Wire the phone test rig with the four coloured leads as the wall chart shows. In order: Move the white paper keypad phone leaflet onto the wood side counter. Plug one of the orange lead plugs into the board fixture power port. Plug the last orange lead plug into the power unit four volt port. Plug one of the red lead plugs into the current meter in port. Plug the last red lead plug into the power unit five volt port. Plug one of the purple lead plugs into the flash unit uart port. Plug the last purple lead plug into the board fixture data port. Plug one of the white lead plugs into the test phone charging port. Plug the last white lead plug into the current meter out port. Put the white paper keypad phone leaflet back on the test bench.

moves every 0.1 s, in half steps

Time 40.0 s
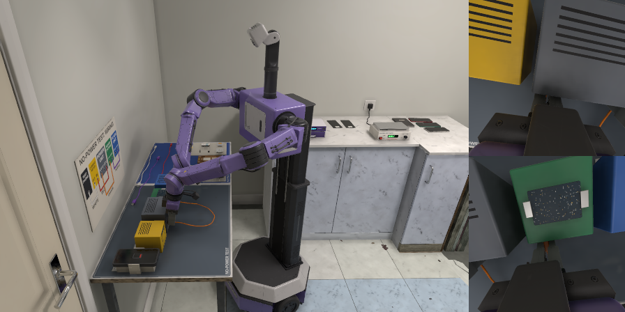C527 R432723573483599500498500600010e455621640 L432723535484599500499500600010e516635521

R500500500 L500500500e508502494
R500500500 Le506504496
L497500501
R500500500
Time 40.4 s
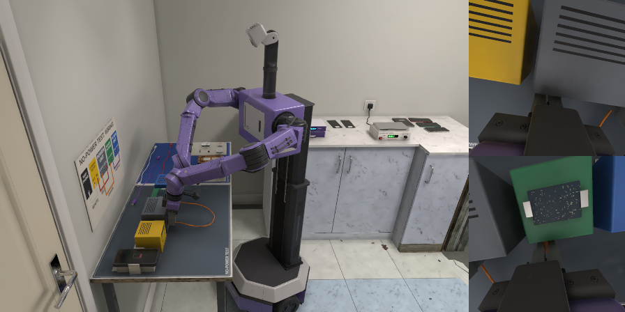C527 R432723573483598500498500600010e455621640 L432723535483599500499500600010e517635520

L498500499
R500500500500500500512 L500500500500500500512
L500500500
hold
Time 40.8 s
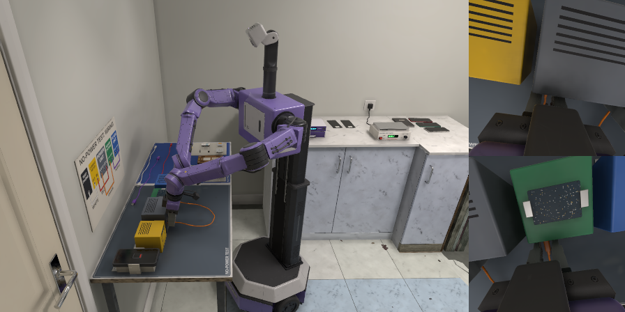C527 R432723573483598500498500600022e456621640 L432723535483599500499500600022e517635520

L499500502
hold
hold
hold
R499500502500500500478
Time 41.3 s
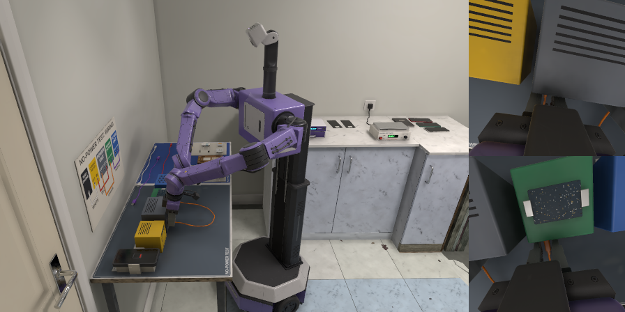C527 R432723573483598500498500600022e456621640 L432723535483599500499500600022e517635521

hold
hold
hold
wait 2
R494500500
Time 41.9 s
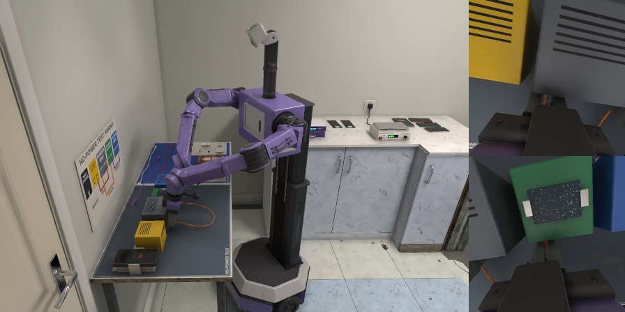C527 R432723573483599500498500600010e456621640 L432723535483599500499500600022e517635521

R485500499
R479500499
R473500499
R473500499
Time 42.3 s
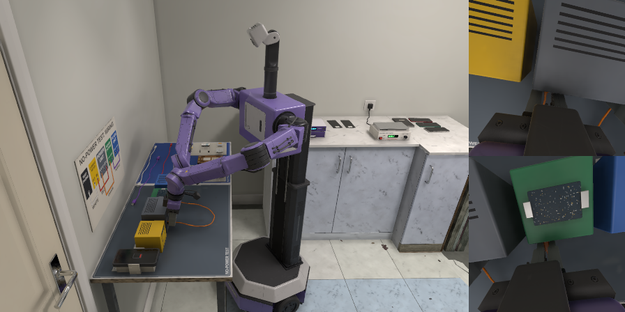C527 R431723573484599500498500600010e455622640 L433723535483598500498500600022e517635521

hold
hold
hold
R492500499
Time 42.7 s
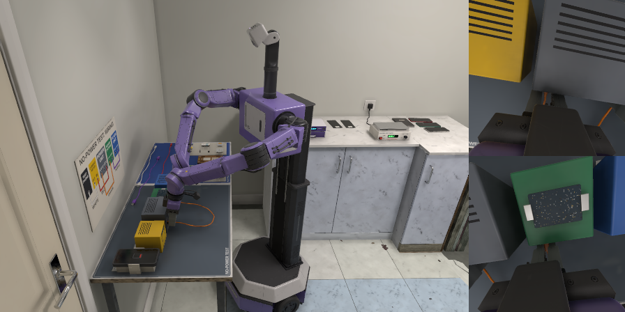C527 R431723573484599500498500600010e455622641 L433723535483598500498500600022e517635521

R500500500
Re500496500
R500500500
R500500500
